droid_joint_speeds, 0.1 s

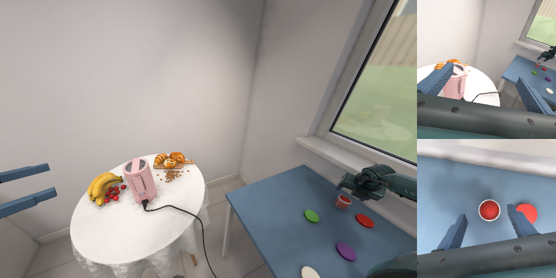R joints 19 81 -40 69 -112 46 49, 403 -711 862, 29 -37 -88, -80 -60 -1, 70. L joints 39 107 -57 118 14 37 -110, 417 322 1135, 62 -76 -19, -78 -63 -1, 110. Torso joints 436. Base. Camera 118 -16 1387, 84 -16 -51, -18 -98 0

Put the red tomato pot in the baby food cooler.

[0.05, -0.22, -0.01, -0.29, -0.05, -0.08, -0.16, 0.36, 0.00, 0.00, -0.01, 0.00, 0.00, 0.00, -0.01, 0.00, 0.001, 0.000, 0.000, 0.00]
